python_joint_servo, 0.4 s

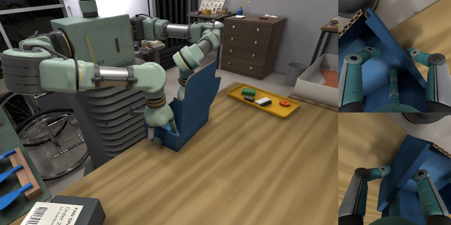R joints 98 23 -107 97 -105 83 131, 498 -61 27, -1 10 -99, -11 99 10, 3, tips 0 -15 144, 5 4 140, -5 4 140. L joints 89 26 -95 104 -131 113 133, 475 119 22, 1 13 -99, -5 99 13, 55, tips 0 34 146, 32 -20 147, -29 -20 148. Torso joints 264. Base. Camera 907 -396 485, -62 56 -56, 69 72 -5
right.servo_j([1.719, 0.397, -1.873, 1.686, -1.832, 1.448, 2.284])
right.gripper.move(0.003)
right.move_thumb(0.000, -0.015, 0.144)
right.move_index(0.005, 0.004, 0.140)
right.move_middle(-0.005, 0.004, 0.140)
left.servo_j([1.555, 0.462, -1.650, 1.814, -2.291, 1.972, 2.327])
left.gripper.move(0.055)
left.move_thumb(0.000, 0.034, 0.146)
left.move_index(0.032, -0.020, 0.147)
left.move_middle(-0.029, -0.020, 0.148)
torso.move(0.264)
base.move(0.000, 0.000, 0.000)

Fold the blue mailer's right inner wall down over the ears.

right.servo_j([1.701, 0.330, -1.880, 1.404, -1.759, 1.484, 2.014])
right.gripper.move(0.023)
right.move_thumb(0.000, 0.010, 0.129)
right.move_index(-0.020, -0.011, 0.117)
right.move_middle(0.022, -0.014, 0.111)
left.servo_j([1.563, 0.372, -1.672, 1.524, -2.259, 1.945, 2.175])
left.gripper.move(0.062)
left.move_thumb(0.000, 0.033, 0.146)
left.move_index(0.036, -0.024, 0.148)
left.move_middle(-0.037, -0.018, 0.149)
base.move(0.000, 0.000, 0.001)
